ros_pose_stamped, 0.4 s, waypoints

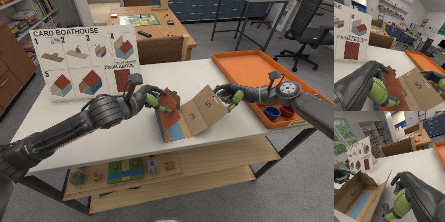R 523 -213 76, -19 82 -53, 97 23 1, 37, tips 15 12 111, 15 83 114, 7 44 74, -10 40 66, -22 39 60. L 487 -17 122, 17 -80 -57, -98 -20 -1, 51, tips 15 -1 124, 15 -92 125, 6 -44 74, -10 -40 66, -21 -39 59. Base. Head -2 46. Camera 102 -5 480, 69 -3 -73, -4 -100 0
right_pose: {position: {x: 0.5225, y: -0.2127, z: 0.0758}, orientation: {x: -0.543, y: -0.687, z: -0.302, w: 0.377}}
right_gripper: {position: 0.0366}
right_thumb: {thumb_x: 0.0147, thumb_y: 0.0116, thumb_z: 0.1114}
right_index: {index_x: 0.0150, index_y: 0.0826, index_z: 0.1137}
right_middle: {middle_x: 0.0065, middle_y: 0.0439, middle_z: 0.0737}
right_ring: {ring_x: -0.0098, ring_y: 0.0401, ring_z: 0.0663}
right_little: {little_x: -0.0215, little_y: 0.0386, little_z: 0.0597}
left_pose: {position: {x: 0.4871, y: -0.0165, z: 0.1215}, orientation: {x: 0.686, y: -0.560, z: 0.363, w: 0.290}}
left_gripper: {position: 0.0513}
left_thumb: {thumb_x: 0.0152, thumb_y: -0.0015, thumb_z: 0.1242}
left_index: {index_x: 0.0153, index_y: -0.0921, index_z: 0.1254}
left_middle: {middle_x: 0.0063, middle_y: -0.0435, middle_z: 0.0740}
left_ring: {ring_x: -0.0098, ring_y: -0.0400, ring_z: 0.0659}
left_little: {little_x: -0.0214, little_y: -0.0394, little_z: 0.0594}
base: {forward: 0.0000, left: 0.0000, turn_left: 0.000}
head: {pan: -0.039, tilt: 0.811}

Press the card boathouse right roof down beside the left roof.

right_pose: {position: {x: 0.5027, y: -0.1384, z: 0.1179}, orientation: {x: -0.542, y: -0.687, z: -0.303, w: 0.379}}
right_gripper: {position: 0.0370}
right_thumb: {thumb_x: 0.0151, thumb_y: 0.0110, thumb_z: 0.1133}
right_index: {index_x: 0.0154, index_y: 0.0829, index_z: 0.1144}
right_middle: {middle_x: 0.0066, middle_y: 0.0439, middle_z: 0.0738}
right_ring: {ring_x: -0.0099, ring_y: 0.0402, ring_z: 0.0655}
right_little: {little_x: -0.0212, little_y: 0.0391, little_z: 0.0594}
left_pose: {position: {x: 0.4873, y: -0.0166, z: 0.1215}, orientation: {x: 0.686, y: -0.560, z: 0.363, w: 0.290}}
left_gripper: {position: 0.0510}
left_thumb: {thumb_x: 0.0144, thumb_y: -0.0018, thumb_z: 0.1246}
left_middle: {middle_x: 0.0058, middle_y: -0.0435, middle_z: 0.0742}
left_ring: {ring_x: -0.0098, ring_y: -0.0401, ring_z: 0.0664}
left_little: {little_x: -0.0212, little_y: -0.0394, little_z: 0.0598}
base: {forward: -0.0001, left: 0.0001, turn_left: 0.000}
head: {pan: -0.041, tilt: 0.810}
